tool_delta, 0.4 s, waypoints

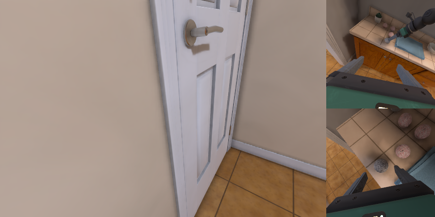R -544 -69 3554, -17 91 39, 92 0 40, 90. L -798 -212 3301, 42 68 60, 87 -12 -48, 110. Base. Camera 929, -5 46 89, 99 12 0

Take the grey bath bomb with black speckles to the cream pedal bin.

R502500589500500500500 L500500500 B500500500
